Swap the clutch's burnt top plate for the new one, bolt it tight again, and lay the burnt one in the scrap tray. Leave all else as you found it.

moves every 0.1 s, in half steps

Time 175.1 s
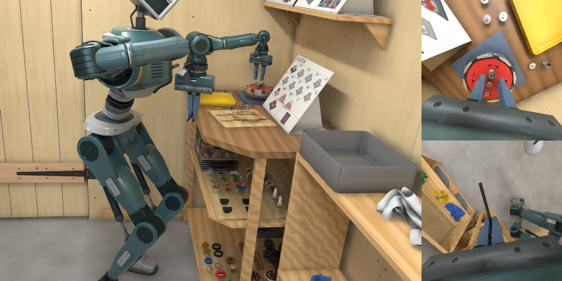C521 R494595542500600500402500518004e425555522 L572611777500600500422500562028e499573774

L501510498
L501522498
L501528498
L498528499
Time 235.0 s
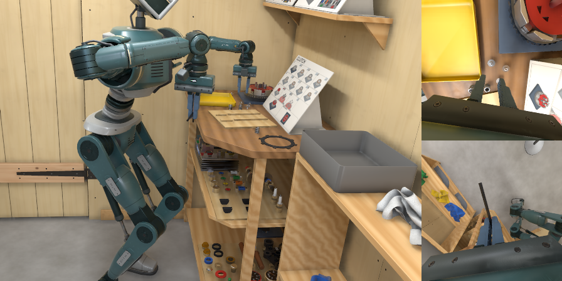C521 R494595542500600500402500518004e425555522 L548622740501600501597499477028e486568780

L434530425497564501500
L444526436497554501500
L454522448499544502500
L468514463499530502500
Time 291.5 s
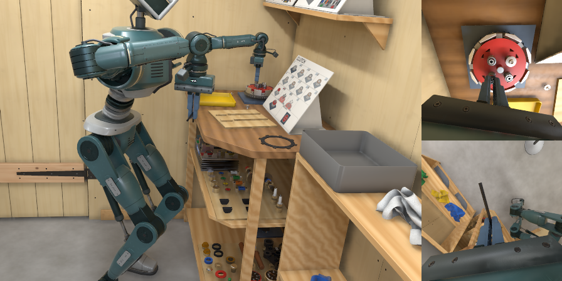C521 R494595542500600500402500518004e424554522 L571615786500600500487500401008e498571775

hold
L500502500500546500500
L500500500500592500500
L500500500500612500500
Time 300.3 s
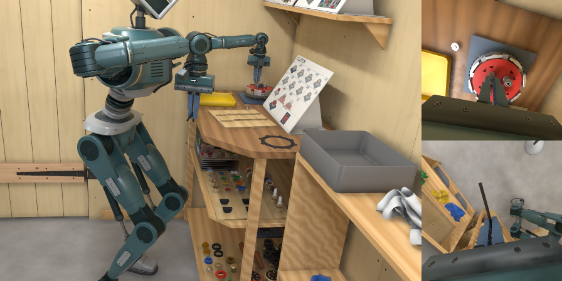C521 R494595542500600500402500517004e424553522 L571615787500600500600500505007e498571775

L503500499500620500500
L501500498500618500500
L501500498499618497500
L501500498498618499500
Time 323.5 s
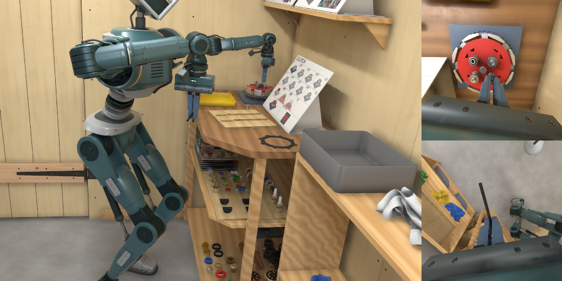C521 R494595542500600500402500518004e424554522 L581615788500600500520500598007e510571767

L502500501500618500500
L502500501500618500500
L502500501498618499500
L503500499498620499500
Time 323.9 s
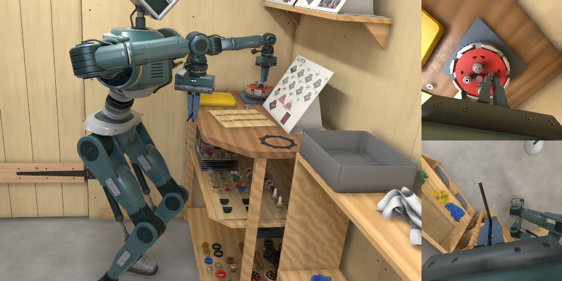C521 R494595542500600500402500518004e424554522 L581615788499600500587500548007e510571766

L503500499499620497500
L503500499501618498500
L502500501501618498500
L500500500500620500500
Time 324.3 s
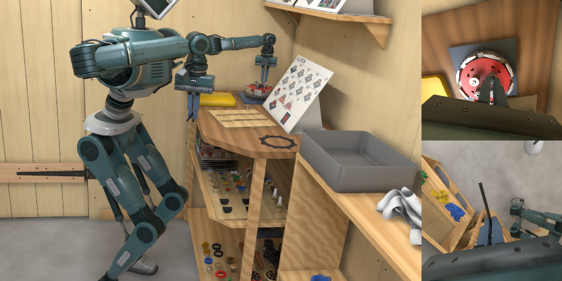C521 R494595542500600500402500517004e424554522 L581615788500600500593500464007e510571767

L500500500500618500500
L500500500500610500500
L500500500500570500500
L500500500500526500500
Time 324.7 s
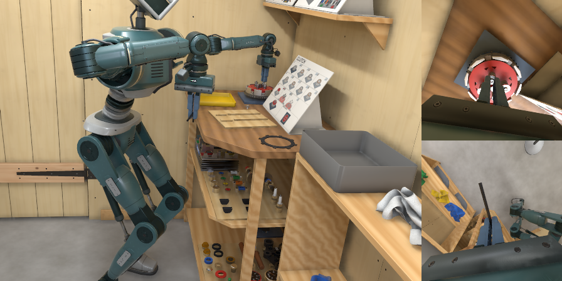C521 R494595542500600500402500518004e424554522 L581615788500600500548500412007e510571767

hold
hold
L500500500500500500510
L500498500500492500508
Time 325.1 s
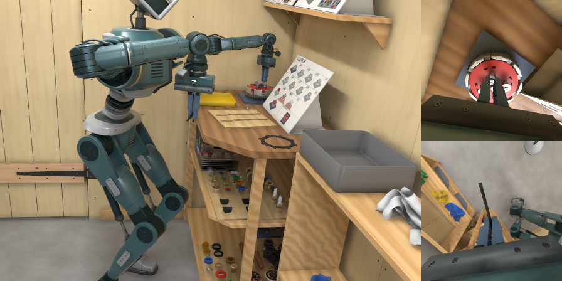C521 R494595542500600500402500518004e424554522 L581615788500600500544500410012e510571767

L500498500500454500500
L500500500500412500500e501494503
L500502500500390500500
L500500500500386500500
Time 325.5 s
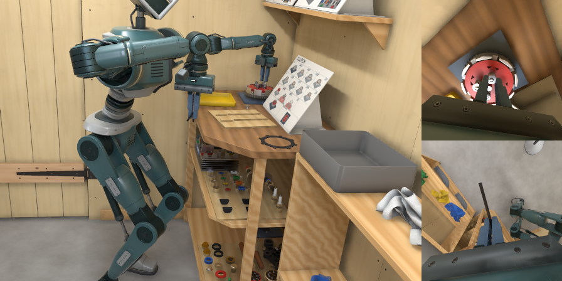C521 R494595542500600500402500517004e424554522 L581615788500600500584500445015e510570767

L500500500500386500500
L500500500500386500500
L500500500500386500500
L500500500500386500500
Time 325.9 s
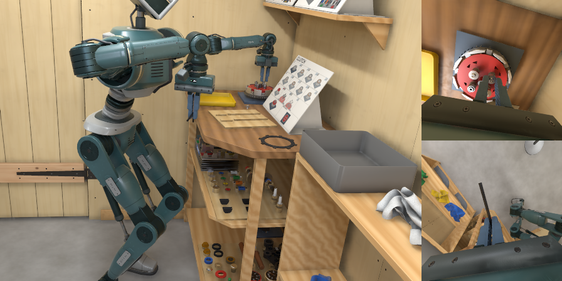C521 R494595542500600500402500518004e424554522 L581615788500600500597500526015e510570767

L500500500500386500500
L500500500500386500500
L500500500500386500500
L500500500500388500500
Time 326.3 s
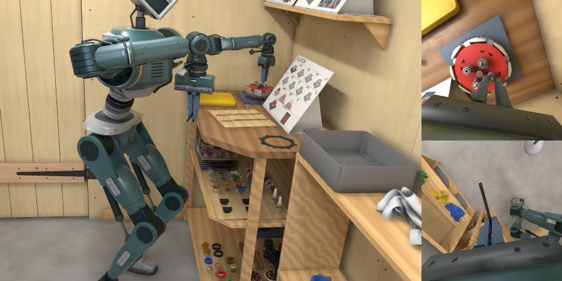C521 R494595542500600500402500518004e424554522 L581615788500600500546500589015e510571766

L500500500500388500500
L500500500500386500500
L501500498500386500500
L500500500500386500500
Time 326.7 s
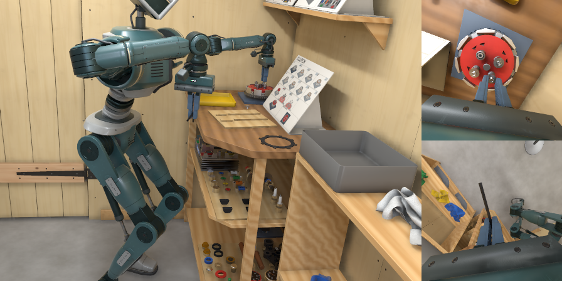C521 R494595542500600500402500518004e424554522 L581615788500600500465500594015e510571766

L500500500500386500500
L500500500500386500500
L500500500499386502500
L500500500499394502500
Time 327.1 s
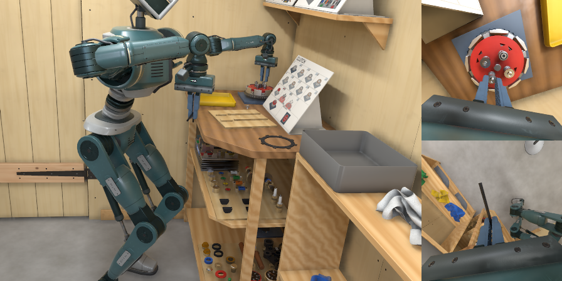C521 R494595542500600500402500518004e424554522 L581615788500600500407500536015e510572766

L500500500500434500500
L500500500500476500500
L500500500500496500500
hold
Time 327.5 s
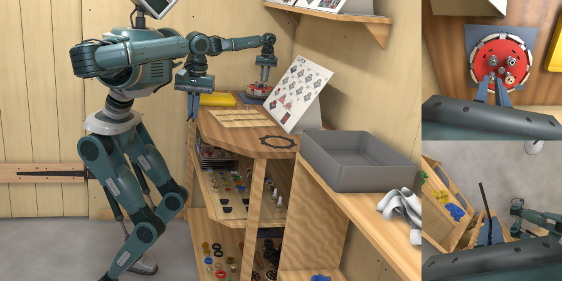C521 R494595542500600500402500518004e424554522 L581615788500600500400500507015e510572766

hold
L499500502500500500484
hold
L500502500
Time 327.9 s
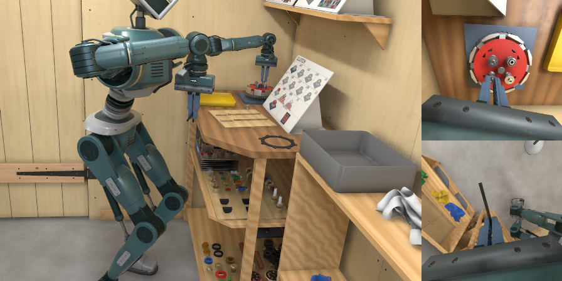C521 R494595542500600500402500517004e424554522 L581615788500600500400500507008e510572766

hold
L503502499500508500500
L503502499500548500500
L500502500500588500500
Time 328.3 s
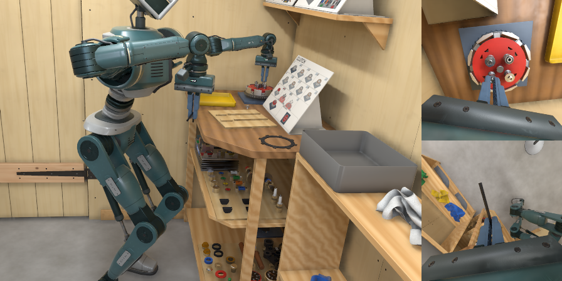C521 R494595542500600500402500517004e424554522 L581615788500600500404500529007e510572766

L500502500500610500500
L500502500500614500500
L500502500500614500500
L500502500498614499500
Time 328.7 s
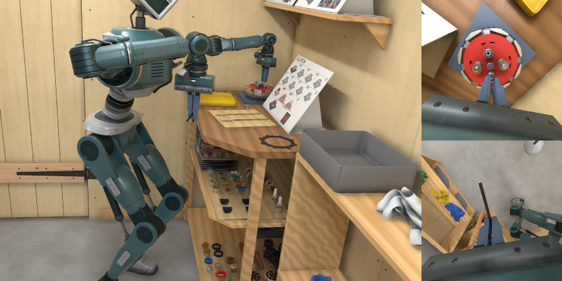C521 R494595542500600500402500518004e424554522 L581615788500600500457500590007e510572766

L500502500498614499500
L500502500500614500500
L500502500501614498500
L500502500499614497500
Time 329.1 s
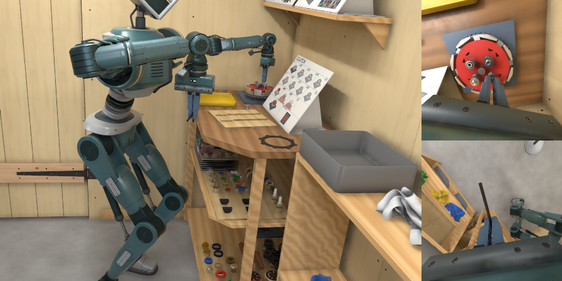C521 R494595542500600500402500518004e424554522 L581615788500600500539500592007e510571766

L500502500500614500500
L499502502500614500500
L501502503500614500500
L501502503500614500500
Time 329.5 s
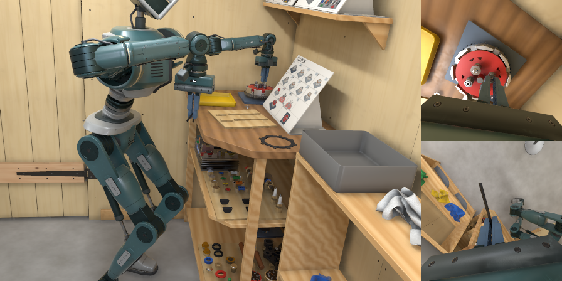C521 R494595542500600500402500518004e424554522 L581615787500600500595500533007e510571767

L502502501500614500500
L502502501500614500500e499492502
L502502501500614500500
L501502503500614500500
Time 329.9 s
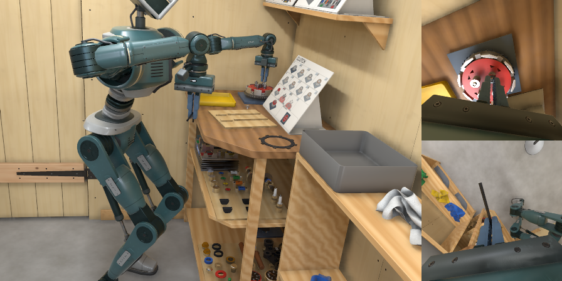C521 R494595542500600500402500517004e424554522 L581615787500600500587500452007e510570767

L501502503501614498500
L502502501501606498500
L502502501500566500500
L502500501500524500500
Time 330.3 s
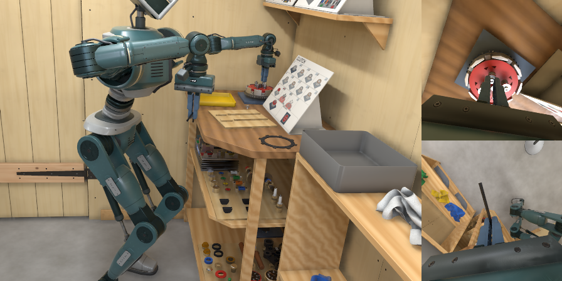C521 R494595542500600500402500517004e424554522 L581615787500600500544500410007e510570767

hold
hold
L502500501500500500511
hold
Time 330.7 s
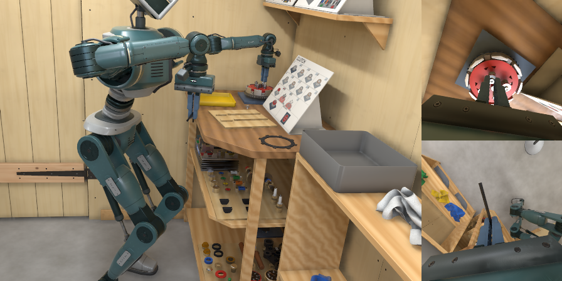C521 R494595542500600500402500518004e424554522 L581615788500600500543500410015e510570767

L502500501
hold
L500498500
L500496500
L500490500
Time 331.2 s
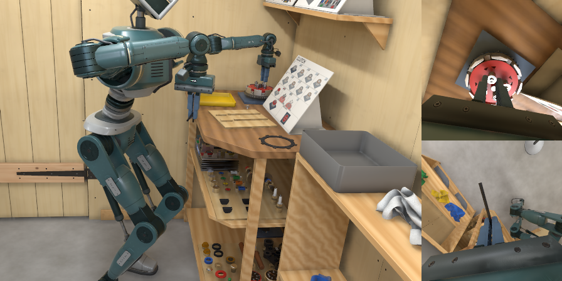C521 R494595542500600500402500518004e424554522 L581615788500600500544500410018e510570766

L500480500
L499466497
L497452492
L491460481500480500500
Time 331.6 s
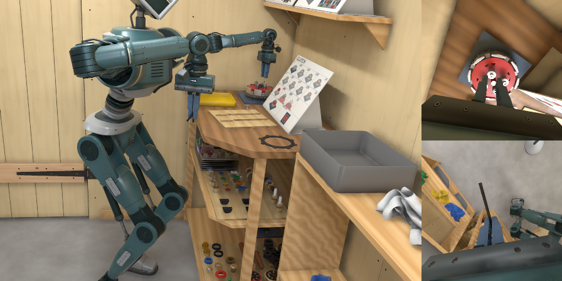C521 R494595542500600500402500518004e424554522 L581608787500600500544500410018e510568766

L484484465500442500500
L478508454500414500500
L476522444500404500500
L473528439500402500500
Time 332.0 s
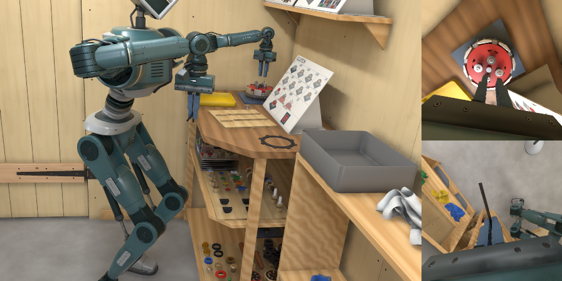C521 R494595542500600500402500518004e424554522 L577607779500600501578500438018e504569771

L472528436497402501500
L472528438497402501500
L472528438500402500500
L472530438500402500500
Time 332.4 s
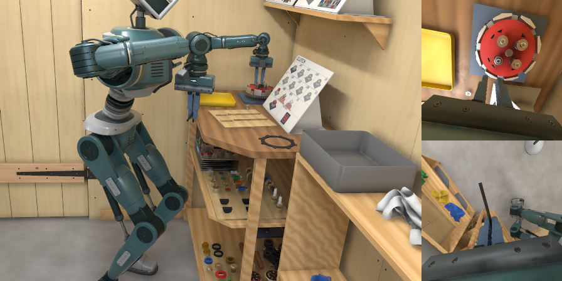C521 R494595542500600500402500518004e424554522 L572613766500600501600500505018e498570775

L472528436498402499500
L472528438497402501500
L473528439499402502500
L473528439500402500500
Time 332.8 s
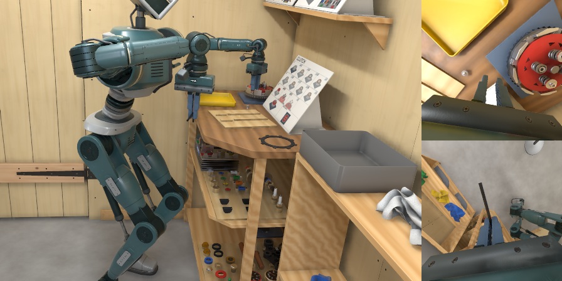C521 R494595542500600500402500518004e424554522 L565620751500600500566500576018e495571777

L472526438500402500500
L473526441500404500500
L476526442498410499500
L479522452498424499500
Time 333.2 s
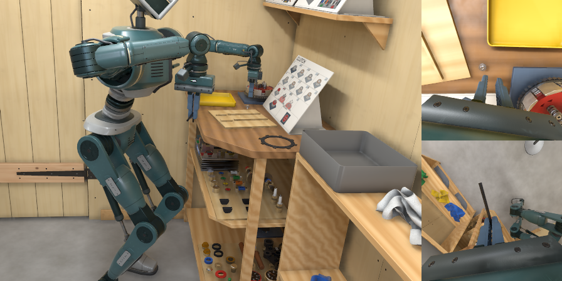C521 R494595542500600500402500518004e424554522 L559626738500600500502500600018e495572777

L483514467499444502500
L491508479499466502500
hold
hold
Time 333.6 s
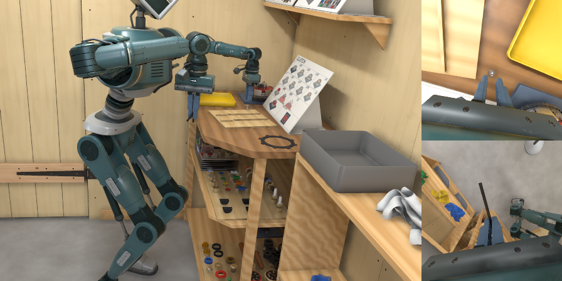C521 R494595542500600500402500518004e424554522 L557628733500600500474500597018e496572776

L500500500500500500500
hold
hold
L500510500500488500500
L498520499500480500500
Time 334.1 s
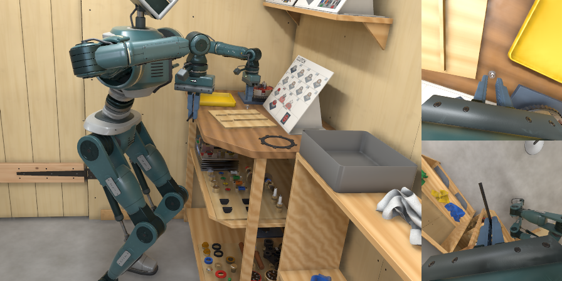C521 R494595542500600500402500518004e424554522 L557629733500600500469500595018e496573776

L497526501500484500500
L500526500
L500526500
L500524500
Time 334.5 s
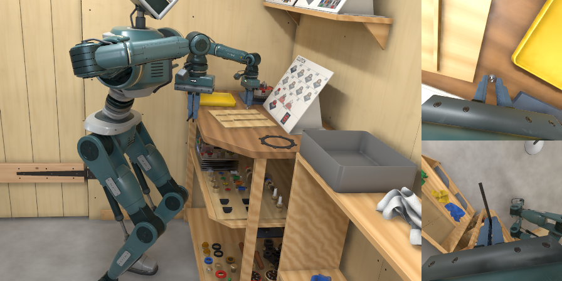C521 R494595542500600500402500518004e424554522 L557635733500600500464500593018e496573776

L500514500
hold
L500500500
hold
L500500500500500500481
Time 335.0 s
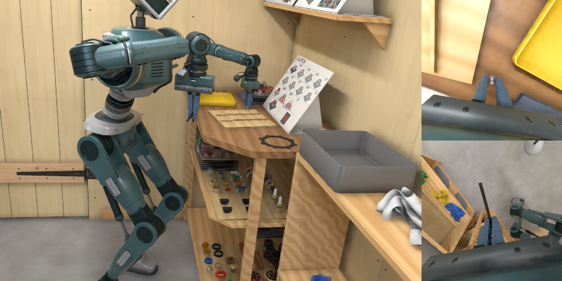C521 R494595542500600500402500518004e424554522 L557636733500600500464500593018e496574776

hold
hold
hold
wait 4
L500498500
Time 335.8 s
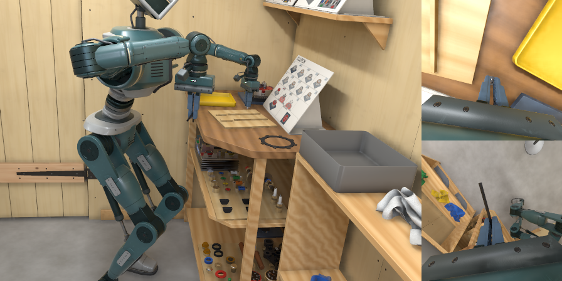C521 R494595542500600500402500518004e424554522 L557636733500600500464500593008e496574776

L500488500
L501474503500496500500
L505462515500478500500
L509458530500454500500
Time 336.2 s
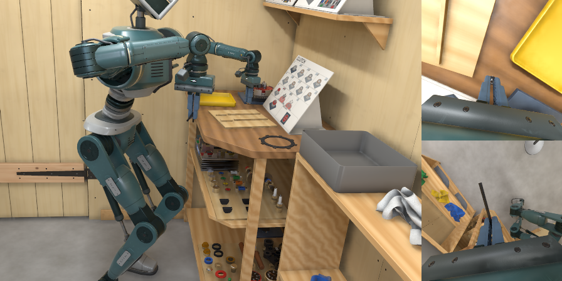C521 R494595542500600500402500518004e424554522 L558630735500600500454500589008e495573776

L516460544500430500500
L519464553500414500500
L519468558502406501500
L521468559502406501500
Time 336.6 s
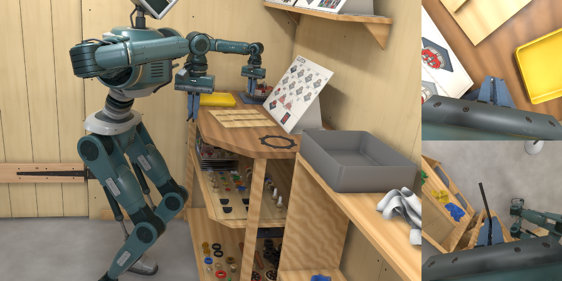C521 R494595542500600500402500517004e424554522 L561623745500600500414500552008e493571777

L522466557500406500500
L521466559500404500500
L521466559500404500500
L522468557502406501500
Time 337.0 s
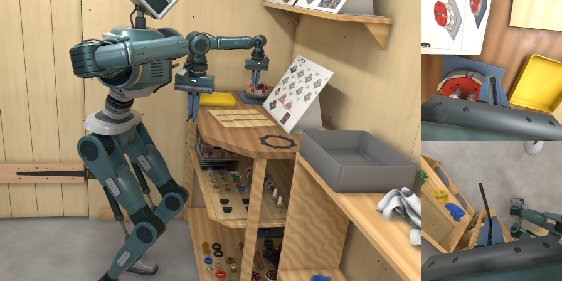C521 R494595542500600500402500518004e424554522 L566615759500600500403500475008e494571777

L522468557502406501500
L522466557500406500500
L520468556500406500500
L517474553502410501500
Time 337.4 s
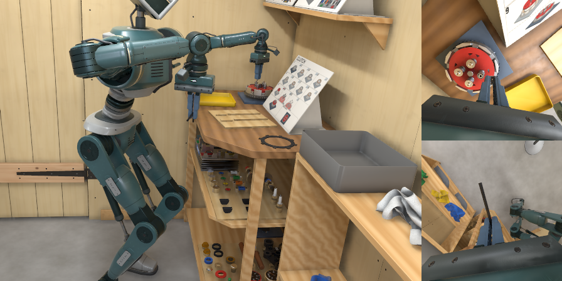C521 R494595542500600500402500518004e424554522 L571608771500600499441499419008e497571775

L515492543502430501500
L511510531500452500500
L506522518500474500500
L502524505
